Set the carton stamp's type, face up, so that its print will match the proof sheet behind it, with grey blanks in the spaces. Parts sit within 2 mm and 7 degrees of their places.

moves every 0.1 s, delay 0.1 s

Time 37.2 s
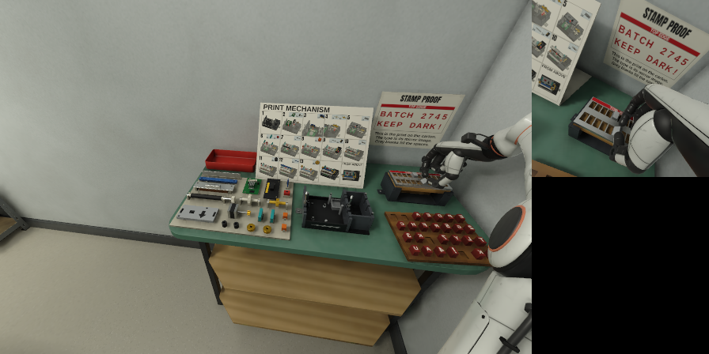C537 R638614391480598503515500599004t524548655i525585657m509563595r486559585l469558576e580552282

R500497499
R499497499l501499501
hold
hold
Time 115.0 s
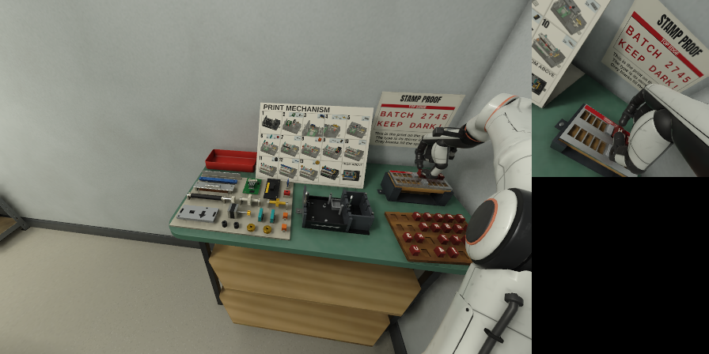C537 R639612401500600499517500599005t524548654i525584656m509564589r486561580l469559573e576552286

R499504499
R499504499
R500503499
hold
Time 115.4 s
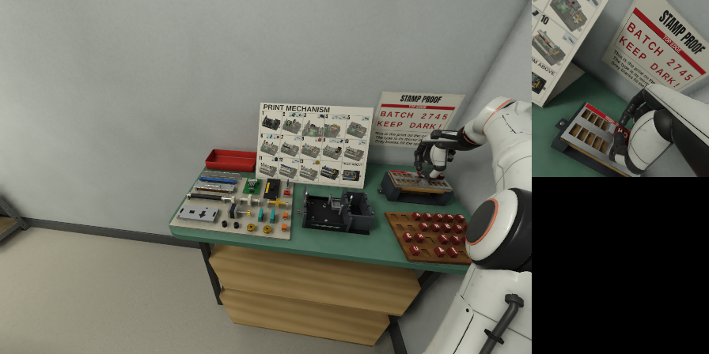C537 R639613401500600499517500599005t524548654i525584656m509564589r486561580l469559573e576552286

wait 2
Rt500503499i500498499
Rt500501500i500499500
Rt500499500i500501500
Rt500498500i500502500
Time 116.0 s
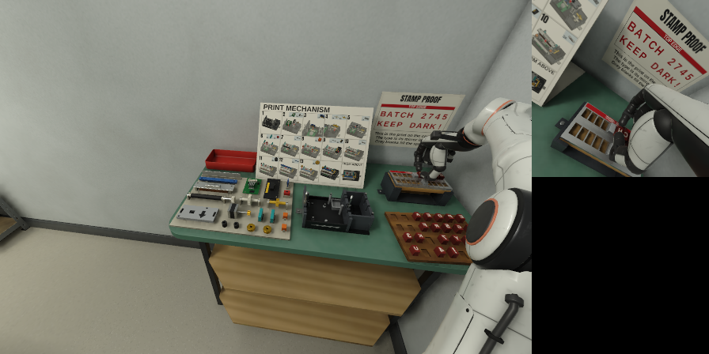C537 R639614401500600499517500599005t524547654i525584657m509564589r486561580l469559573e576552286

hold
Ri500502500m500498506r500500504l500498505
R500496497m500499508r500499506
R502489492m500500508r500495507l501497505
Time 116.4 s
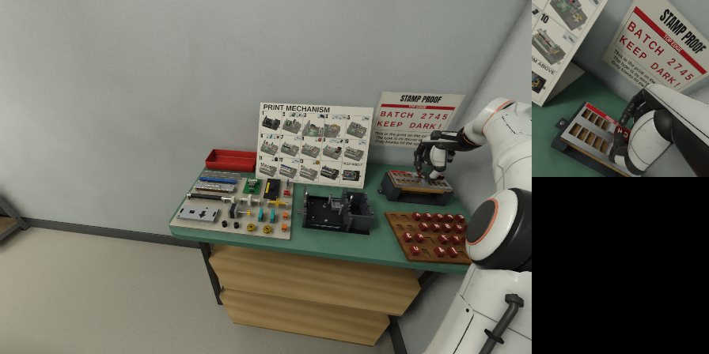C537 R639614401500600499517501599008t524546654i525587656m509563593r486561582l469558575e576552286

R505487481500499498500m500500508r500497507l501499506
R510493465500498497500m500498506r500501505l501499506
R513502454500498496500m500499505r500501504l500501504
R515508449499498496500r500500503l500500502
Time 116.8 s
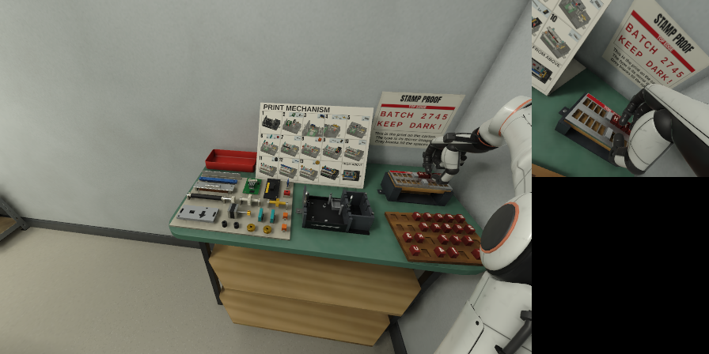C537 R643611387505600500514499599008t524545654i525588657m509561603r486559591l470556583e572546276

R515513449499497496500m500500502
R515517450499497497500r500499501
R514519451498497497500r500499501
R513520454498497496500
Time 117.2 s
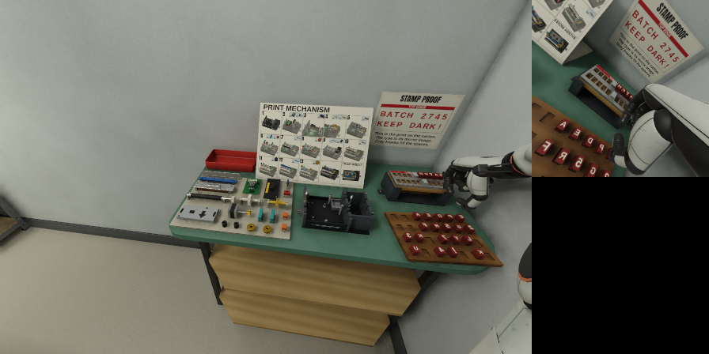C537 R649617368510600500511499599007t524545654i525588657m509561605r486557593l469556584e569542267

R511520461498498497500
R508517471499499498500
R505511484
R501505493
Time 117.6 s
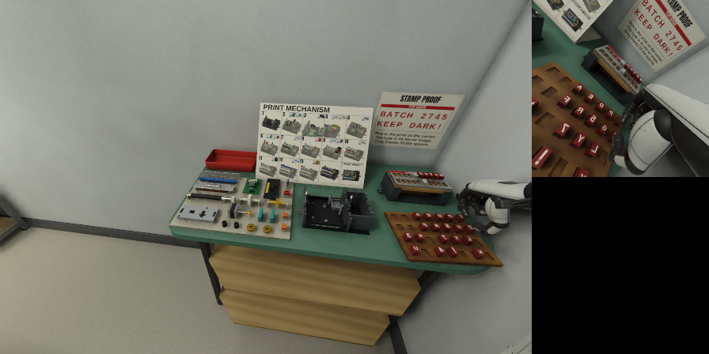C537 R653625353514599500508499600007t524545654i525588657m509561605r486557594l469556584e566540261

hold
hold
hold
hold
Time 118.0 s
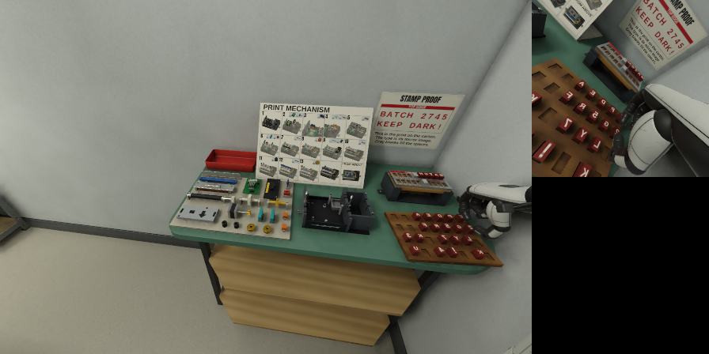C537 R654626352514599499508500600007t524545654i525588657m509561605r486557594l469556584e566540261

R499502500
R499504499
R499506499
R500505499
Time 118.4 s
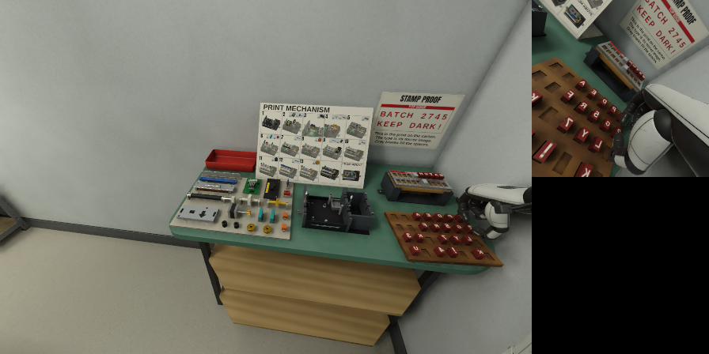C537 R653627352514599499508500600007t524545654i525588657m509561605r486557594l469556584e566540261

hold
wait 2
Rt500505500i500495500
hold
Rt500504500i500495500
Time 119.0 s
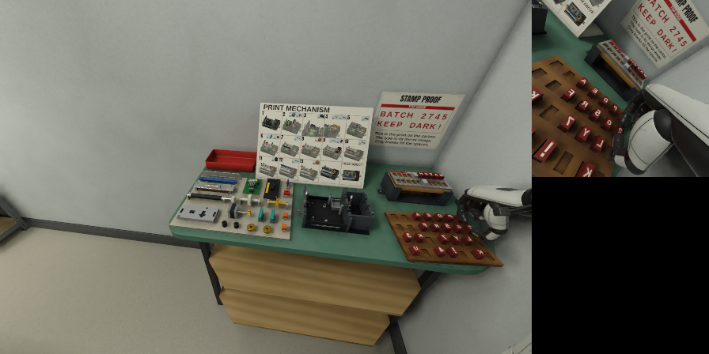C537 R654629352514599499508500600004t524548655i525585657m509561605r486557594l469556584e566540261

Rt500500499i500499499
Rt501502498i501497498m500500498r500500498l501500498
Rt501504498i501495497m500500495r500500496l501501496
R499495500i501496498r500500496
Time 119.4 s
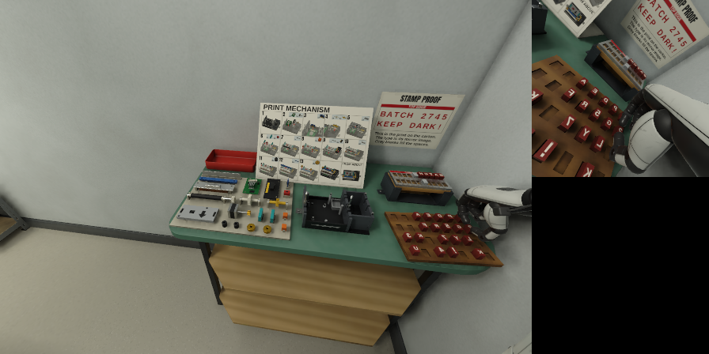C537 R654629352514599499508500600004t524548654i525585657m509561604r486557593l470556584e566540261

R499487501i500495498m500500495r500500496l501501496
R497474505m500500496r500500496l501501497
R493462513m500500496r500500496l501501497
R488458523499501500500m500500496r500501496l500501497
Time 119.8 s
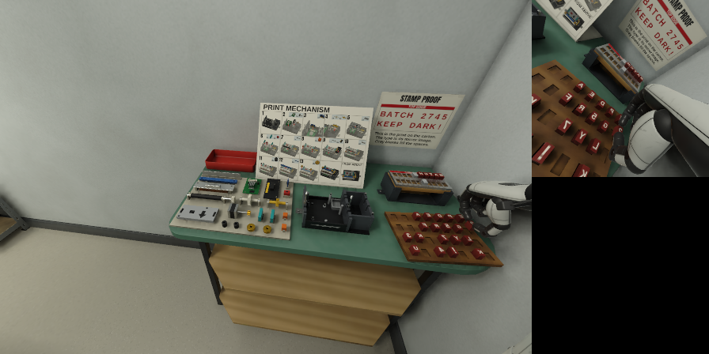C537 R653623353514599499508500600004t524547655i525584657m509561598r486557588l470557578e565540260

R483462533m500500496r500501496l500501497
R480469541500502500500m500500496r499501496l500501497
R479477544
R477483548501502500500t500505498i501496498m500501497r499502498l500501498
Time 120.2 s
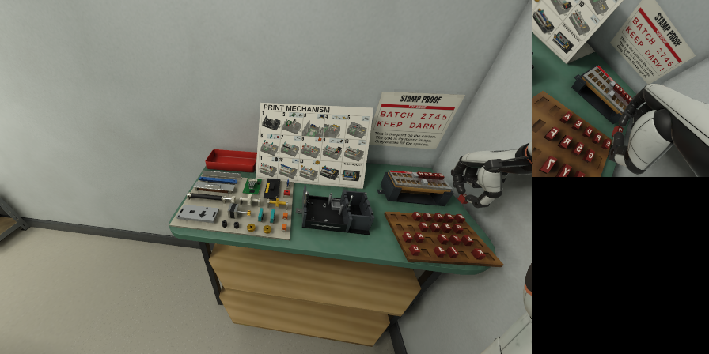C537 R647607367514599498510501599004t525547655i525584657m509562592r486558582l470559574e565540264

R476490548501502500500
R476496549501502499500m500502498r500502498l500500499
R476502548501502499500
R480509540
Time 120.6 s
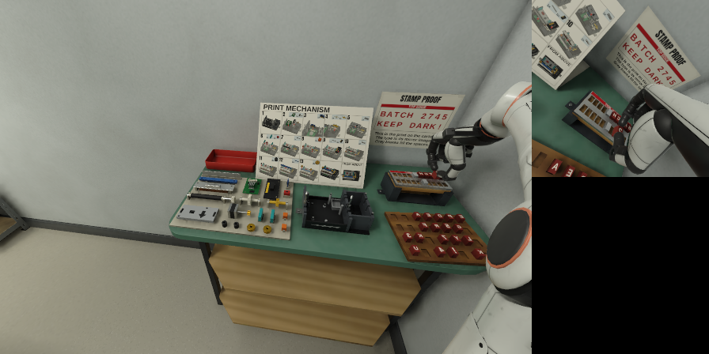C537 R637602388514599497513501599004t524548655i526584657m509563589r486560580l469559573e567544275

R486516529502501500500
R493518515
R497516505
R499510499
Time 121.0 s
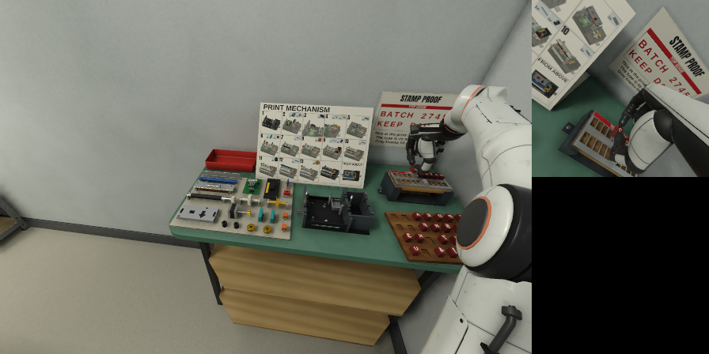C537 R631608402514599497516501599005t524548655i526584657m509564589r486560580l469559572e568548283

hold
R500500499
hold
hold
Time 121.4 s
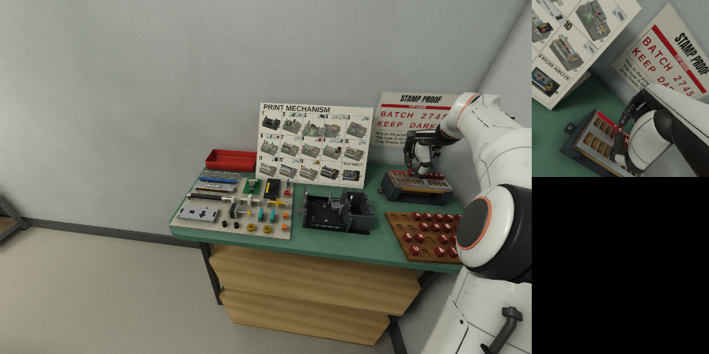C537 R631611402514599498515500599005t524548655i526584657m509564589r486560580l469559572e568547282

hold
hold
R500500498500503500500
R501501498500506500500
R500503499
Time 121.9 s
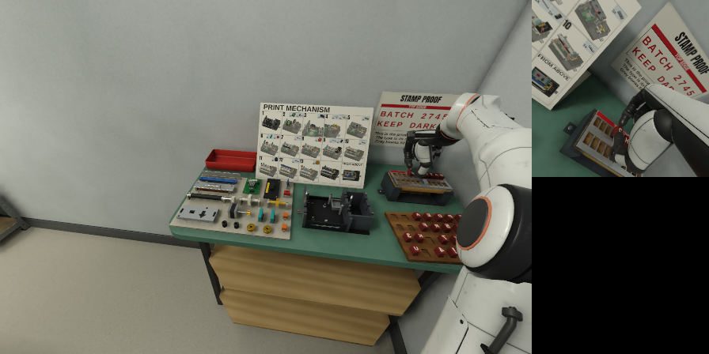C537 R631611402514599498517500599005t524548655i526584657m509564589r486560580l469559572e568547282

R500504499
R500504499
R500504499
R500503499
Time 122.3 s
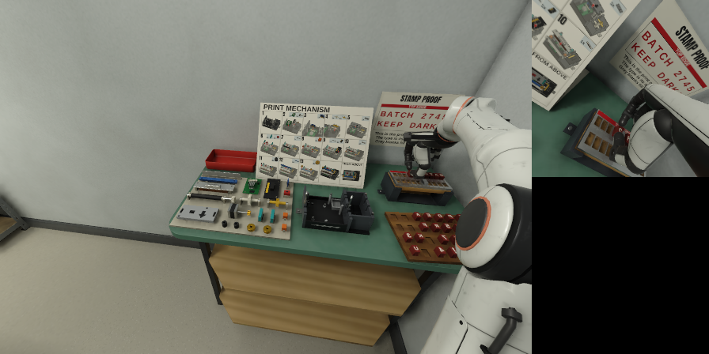C537 R631613402514599497520500598005t524548655i526584657m509564589r486560580l469559572e567547282

hold
hold
Rt501504498i500497499r500501500
Rt500502499i500499499
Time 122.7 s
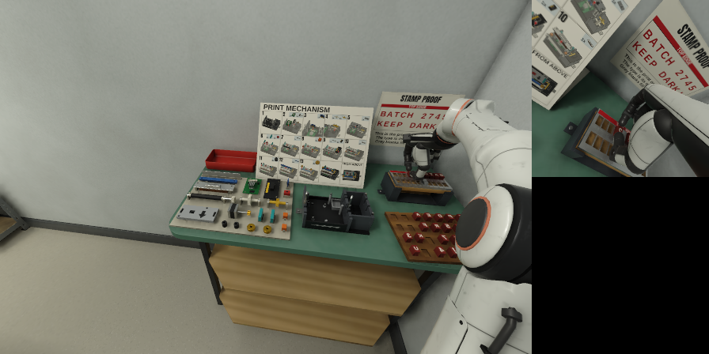C537 R631614402514599497520500598005t524548655i526584657m509564589r486560580l469559572e567547282

R500498499t500499500i500501500r500499500
Rt500498500i500501500r500499500
Rt500497500i500502500
Rt500499500i500503500m500498507r500499502l500499502
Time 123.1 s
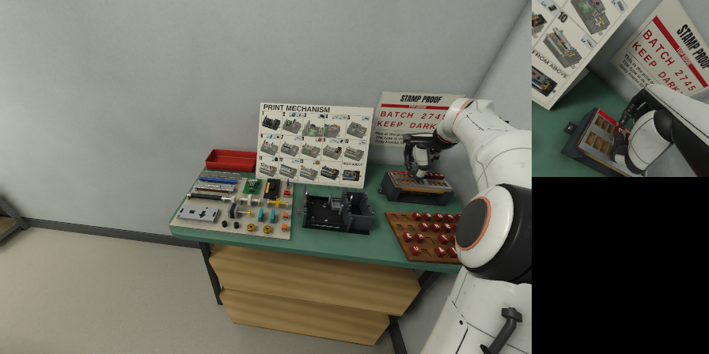C537 R631614402514599497520500598006t524547655i525585657m509564589r486560580l469559572e567547282

Rm500497510r500498509l501497508
Rm500498511r500499507l501498505
R499498499m500500509r500499504
R499493495r500500503l501498504
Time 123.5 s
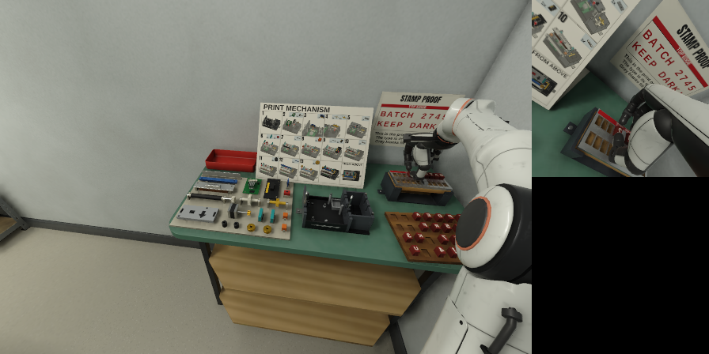C537 R631614402514599497520500598007t524546655i525588657m509561599r486558587l469556578e567547282

R499488488
R499489474500499502500m499501502r500500503
R499494460501497503500r499500503l500500502
R500501451501497504500m500500501r499500503
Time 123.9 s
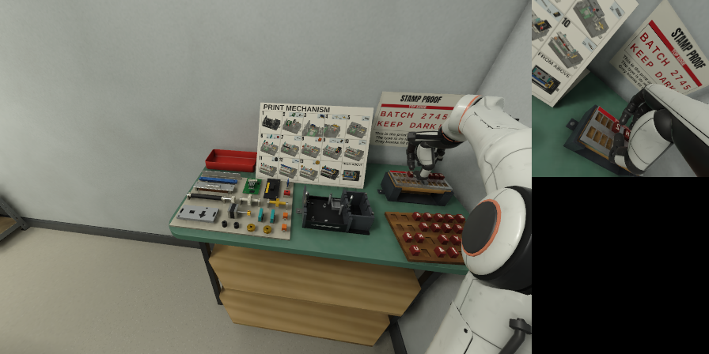C537 R631610396513599497520500598007t524546655i525588657m509562605r486558590l470554582e566545278

R499506448500497504500l500501502
R498510448499497504500r500499501
R498512449499497504500
R499514449499497505500
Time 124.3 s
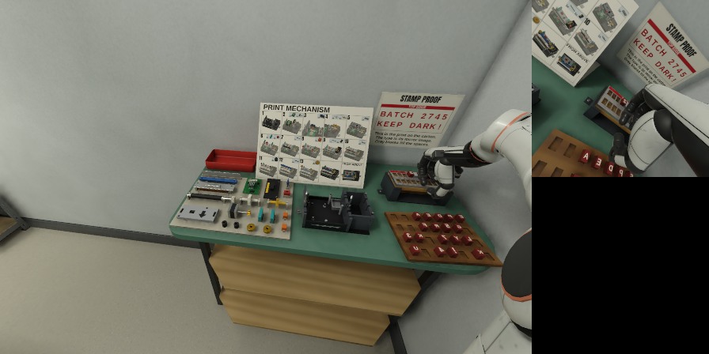C537 R629614373508600500514499599008t524546655i525588657m509562605r486557593l469555585e558538260

R499516449499497505500
R499517451499496504500
R499517456499497504500
R499516467499498503500
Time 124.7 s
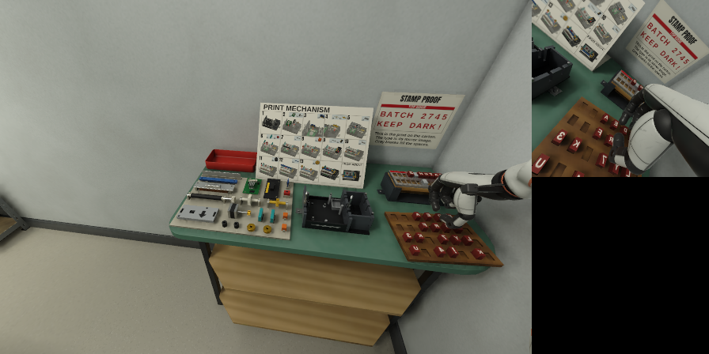C537 R628620354503600501510499600008t524546655i525588657m509562605r486557593l469555585e553537252

R500513477498499502500
R500507489498499501500
hold
hold
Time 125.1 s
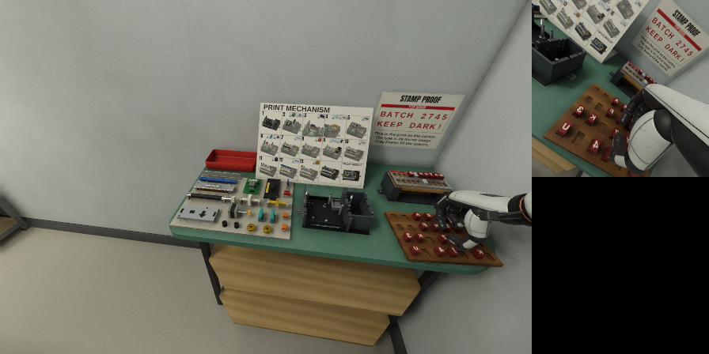C537 R628625344500600501508499600008t524546655i525588657m509562605r486557593l469555585e551536250

R499500500
hold
hold
hold
R500503499
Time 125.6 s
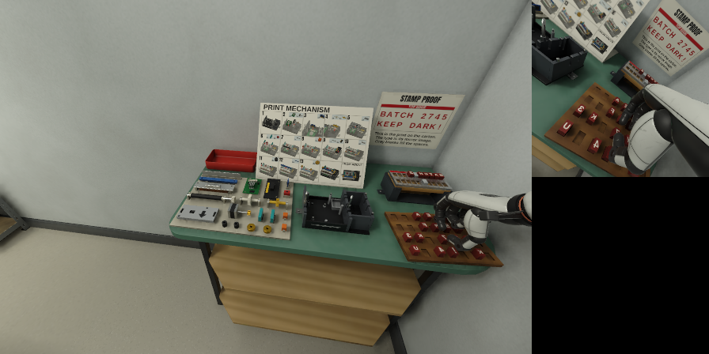C537 R628625344500600500507500600008t524546655i525588657m509562605r486557593l469555585e551536250

R500507500
R500507500
R499505500
R499503499
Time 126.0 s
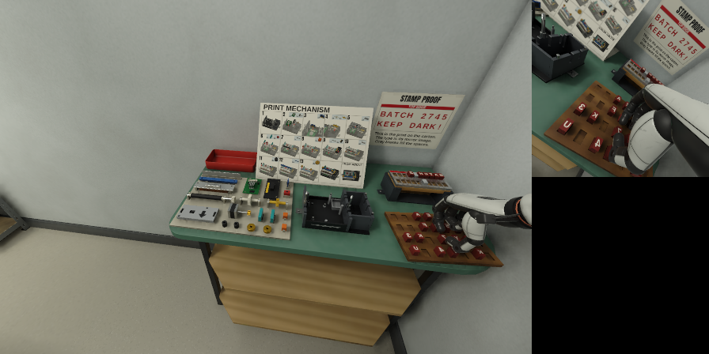C537 R628628344500600500507500600008t524546655i525588657m509562605r486557593l469555585e552537250

hold
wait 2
Rt500505500i500495500
hold
Rt500504500i500495500
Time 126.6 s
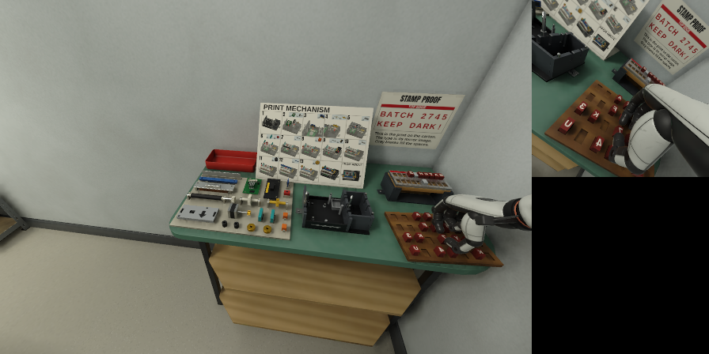C537 R628629344500600500507500600006t524547655i525587657m509562605r486557593l469555585e552536250

Rt500499499i500498499
Rt501502498i501496498m500500498r500501498l501500498
Rt501504498i501495497m500499495r500500496l501501496
R500495500i501496498r500500496
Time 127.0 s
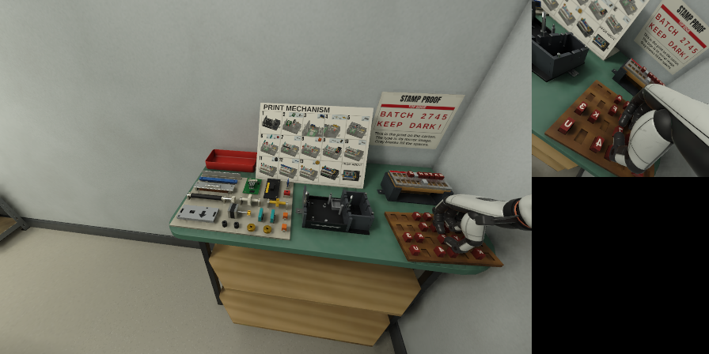C537 R628629344500600500507500600004t524548655i525584657m509561605r486557593l470555584e552536250

R500487502t500505498i500495498m500500495r500500496l501501496
R499476509m500500495r500500496l501501497
R499466520i501495498m500500496r500501496l501501497
R499463532500501500500m500500496r500501496l500501497
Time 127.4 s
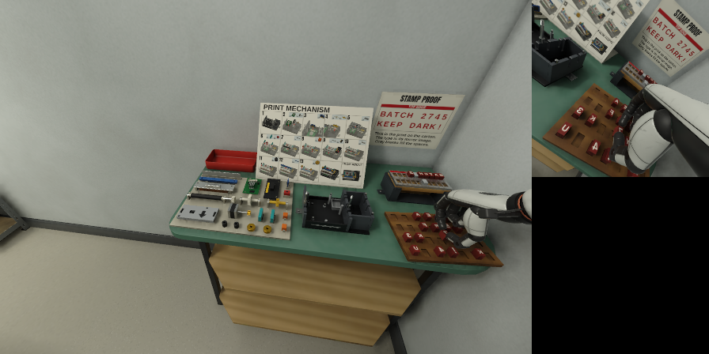C537 R628623345500600500508500600003t524548655i525584657m509561598r486557587l470557579e552536250

R498468541500502500500m500500496r500501496l500501497
R498475548500502500500m500500496r500501496l500501497
R498481552500502500500m500501497r500501497l500501497
R498486553501502500500
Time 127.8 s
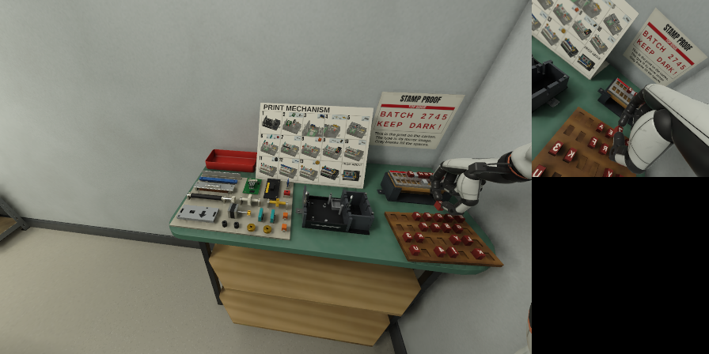C537 R628609362500600499510501599003t524548655i526584657m509561592r486558582l469558575e557538257

R498490554m500502498r499502498
R497494555502502499500
R497499555
R498504547502502499500
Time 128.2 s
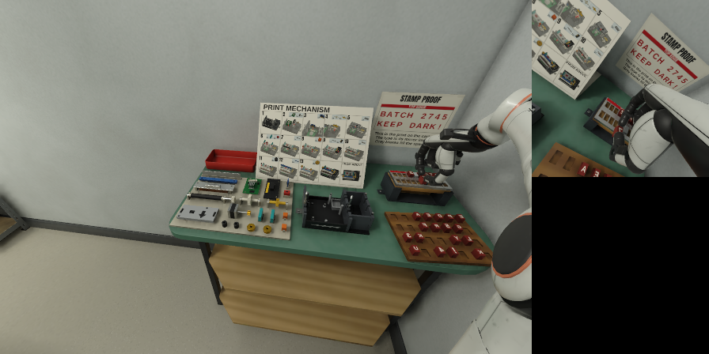C537 R627605386500600498513502599004t524548655i526584657m509563590r486560580l469559573e566543272

R499509535
R499511521
R500512508
R500509500
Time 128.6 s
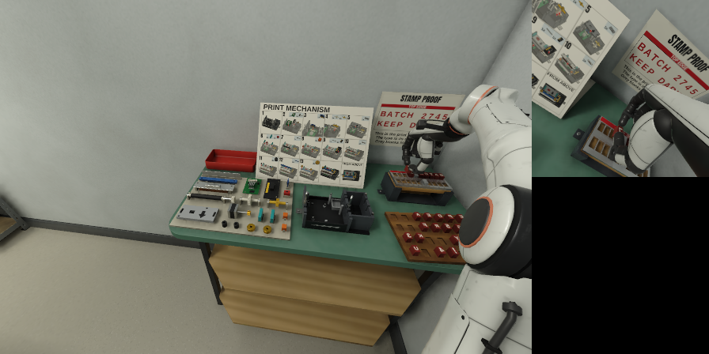C537 R627608402500600498515502599004t524548655i526584657m509563589r485560580l469559573e570549284

R500504498
hold
hold
hold
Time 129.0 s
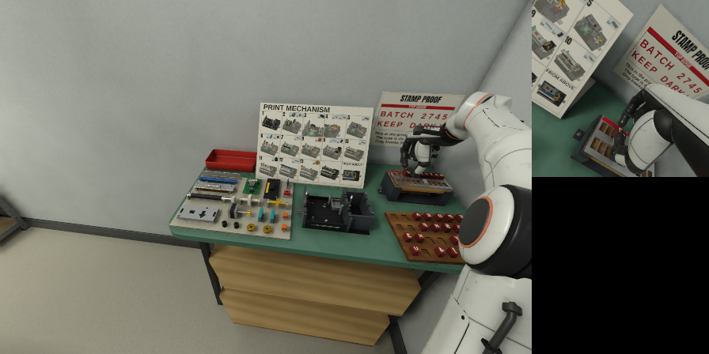C537 R627611403501600500515500599004t524548655i526584657m509563589r485560580l469559573e570549283

hold
R500500499500502500500
R500501499500504500500
R499502499500504500500
R499503499
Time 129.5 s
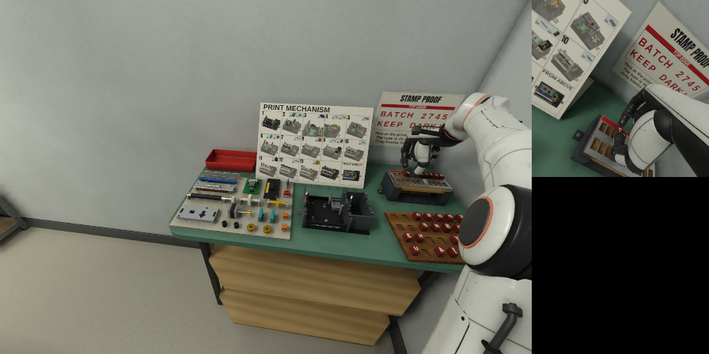C537 R627611403501600499518500598004t524548655i526584657m509563589r485560580l469559573e570548283

R500504499
R500504499
R500503499
R500501499
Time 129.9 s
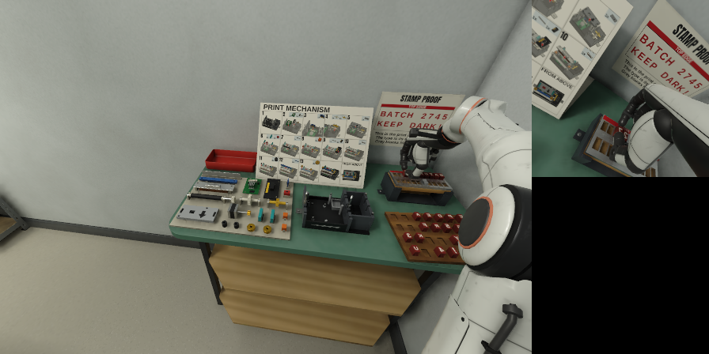C537 R627614403501600499519500598004t524548655i526584657m509563589r485560580l469559573e569548283

R500500499
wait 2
Rt500503499i500497499
Rt500501500i500499500
R500498499t500499500i500501500
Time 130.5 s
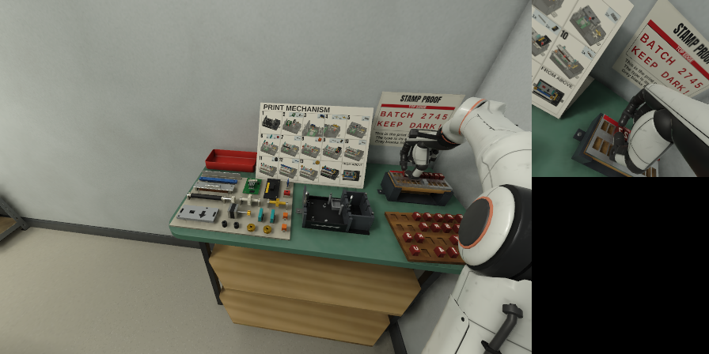C537 R627614403501600499519500598004t524548655i526584657m509563589r485560580l469559573e569548283

Rt500498500i500502500
Rt500497500i500503500
Rt500499500m500499507r500500504l500499502
Rm500499508r500498505l501497508
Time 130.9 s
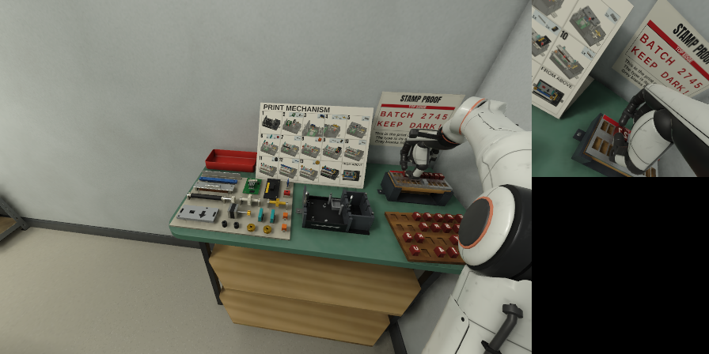C537 R627613403501600499519500598007t524546655i525586657m509563589r485560580l469559573e569548283

Ri499501499m500500509r500500507l501498505
R499496497m500500508r500499506
R499491492m500500503r500500505l501498504
R498488482m500500503
